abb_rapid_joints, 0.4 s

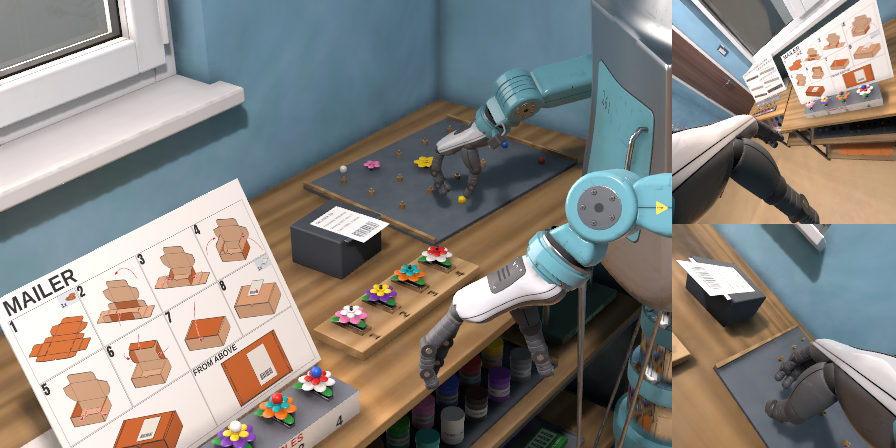R joints -42 31 16 130 2 -61 58, 251 -428 72, 0 1 -100, 78 -63 -1, 28, tips 15 25 124, 23 68 125, 6 68 125. L joints 39 98 -42 129 68 -47 37, 408 387 294, 0 0 -100, -99 12 0, 96, tips 15 12 123, 21 -106 124, 4 -106 125. Torso joints 332. Base. Camera 654 1257 971, -9 -87 -49, -99 13 -4
T_ROB_R: MoveAbsJ [-42.2,31.0,15.9,130.3,2.3,-60.8,57.6], vmax, fine, tool0;
T_ROB_R: g_MoveTo 28.2;
T_ROB_R: Set_thumb [15.0,24.8,124.5];
T_ROB_R: Set_index [23.5,68.3,125.4];
T_ROB_R: Set_middle [6.1,67.8,125.4];
T_ROB_L: MoveAbsJ [39.2,98.1,-42.3,128.7,67.6,-47.2,37.5], vmax, fine, tool0;
T_ROB_L: g_MoveTo 96.0;
T_ROB_L: Set_thumb [15.2,12.0,123.1];
T_ROB_L: Set_index [21.2,-105.7,124.2];
T_ROB_L: Set_middle [4.1,-106.2,125.3];
Set_torso [332.1];
Set_base [0.0,0.0,0.0];

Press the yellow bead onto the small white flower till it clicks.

T_ROB_R: MoveAbsJ [-45.5,30.2,23.3,124.2,5.2,-56.8,60.7], vmax, fine, tool0;
T_ROB_R: g_MoveTo 22.7;
T_ROB_R: Set_thumb [15.1,27.7,124.5];
T_ROB_R: Set_index [23.5,65.8,125.5];
T_ROB_R: Set_middle [6.1,65.8,125.4];
T_ROB_L: MoveAbsJ [39.3,98.2,-42.2,128.8,67.8,-47.2,37.4], vmax, fine, tool0;
Set_torso [331.1];
Set_base [0.1,0.1,0.0];
